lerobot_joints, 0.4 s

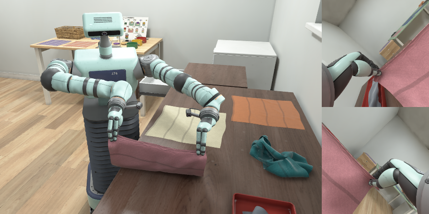R joints 116 27 -84 74 65 -103 127, 719 8 963, 50 -15 -85, 82 -24 53, 0, tips 12 32 105, 15 41 105, 3 40 105. L joints 96 44 -41 28 114 -46 -29, 850 264 963, 47 -23 -85, -76 38 -53, 0, tips 14 -39 105, 16 -46 106, 4 -37 105. Torso joints 121. Base. Camera 1487 11 1437, -88 18 -43, 20 98 0
{"right_j1.pos": 116.1, "right_j2.pos": 27.3, "right_j3.pos": -84.4, "right_j4.pos": 74.4, "right_j5.pos": 65.3, "right_j6.pos": -102.5, "right_j7.pos": 126.7, "right_grip.pos": 0, "right_thumb_x.pos": 11.5, "right_thumb_y.pos": 31.7, "right_thumb_z.pos": 105.0, "right_index_x.pos": 14.6, "right_index_y.pos": 40.6, "right_index_z.pos": 104.7, "right_middle_x.pos": 2.8, "right_middle_y.pos": 39.7, "right_middle_z.pos": 105.5, "left_j1.pos": 95.7, "left_j2.pos": 43.9, "left_j3.pos": -41.3, "left_j4.pos": 28.1, "left_j5.pos": 113.6, "left_j6.pos": -46.3, "left_j7.pos": -29.4, "left_grip.pos": 0, "left_thumb_x.pos": 14.0, "left_thumb_y.pos": -38.7, "left_thumb_z.pos": 105.0, "left_index_x.pos": 16.5, "left_index_y.pos": -45.7, "left_index_z.pos": 106.4, "left_middle_x.pos": 3.8, "left_middle_y.pos": -37.4, "left_middle_z.pos": 105.1, "t1.pos": 121.2, "forward.pos": 0.0, "left.pos": 0.0, "turn_left.pos": 0.0}

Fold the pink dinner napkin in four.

{"right_j1.pos": 116.4, "right_j2.pos": 28.3, "right_j3.pos": -84.5, "right_j4.pos": 80.2, "right_j5.pos": 69.1, "right_j6.pos": -107.8, "right_j7.pos": 131.7, "right_grip.pos": 0, "right_thumb_x.pos": 14.4, "right_thumb_y.pos": 49.3, "right_thumb_z.pos": 98.5, "right_index_x.pos": 16.0, "right_index_y.pos": 30.3, "right_index_z.pos": 101.0, "right_middle_x.pos": 3.6, "right_middle_y.pos": 36.0, "right_middle_z.pos": 102.2, "left_j1.pos": 88.8, "left_j2.pos": 54.5, "left_j3.pos": -45.7, "left_j4.pos": 49.7, "left_j5.pos": 108.0, "left_j6.pos": -43.2, "left_j7.pos": -14.0, "left_grip.pos": 0, "left_thumb_x.pos": 14.7, "left_thumb_y.pos": -55.4, "left_thumb_z.pos": 98.4, "left_index_x.pos": 16.3, "left_index_y.pos": -32.2, "left_index_z.pos": 101.1, "left_middle_x.pos": 4.1, "left_middle_y.pos": -33.2, "left_middle_z.pos": 102.7, "t1.pos": 121.9, "forward.pos": 0.2, "left.pos": -0.1, "turn_left.pos": 0.0}
